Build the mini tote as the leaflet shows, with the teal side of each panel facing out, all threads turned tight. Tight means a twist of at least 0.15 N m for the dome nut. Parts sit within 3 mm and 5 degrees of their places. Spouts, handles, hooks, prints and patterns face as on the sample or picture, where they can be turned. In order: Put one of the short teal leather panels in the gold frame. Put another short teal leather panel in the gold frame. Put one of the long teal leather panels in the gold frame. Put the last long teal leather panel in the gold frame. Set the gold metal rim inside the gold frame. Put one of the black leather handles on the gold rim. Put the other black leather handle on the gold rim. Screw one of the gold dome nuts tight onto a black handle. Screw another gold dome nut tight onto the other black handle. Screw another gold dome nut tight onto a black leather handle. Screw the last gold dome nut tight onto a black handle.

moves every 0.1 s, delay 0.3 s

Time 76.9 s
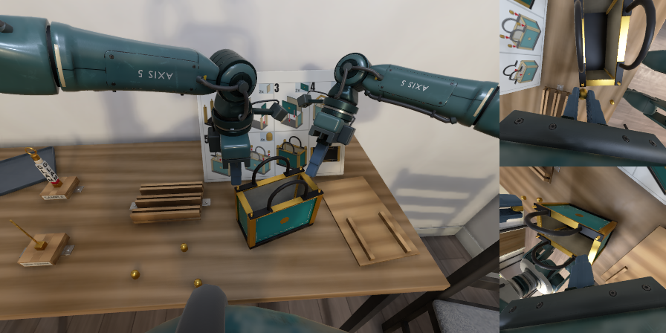C543 R534596342467585458551553567000e600545308 L495594337498600500516500401015e433519300 E491543

R500505500 L500500500500500500500
R501503500
R501503500
hold
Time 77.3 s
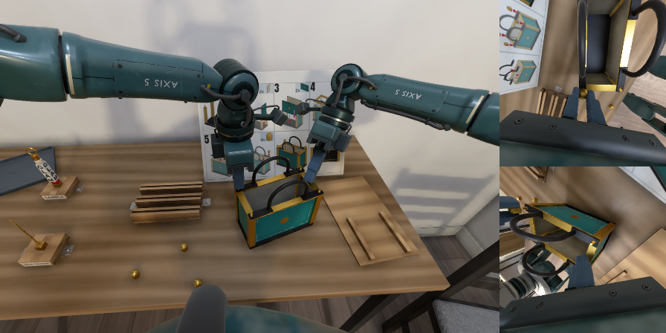C543 R534600342467585458551553567000e600546308 L495596337499600501517501401015e433520300 E491543

hold
L500503501
L500505501
L500506501
L500505500
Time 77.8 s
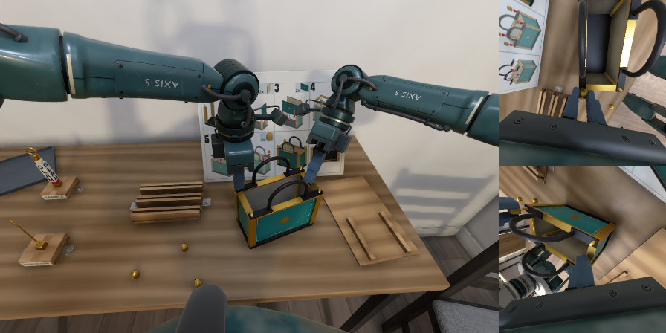C543 R533597342467584458551554567000e599543309 L494593338499600501517501401015e433517300 E491543

L500505500
L500506500
hold
hold
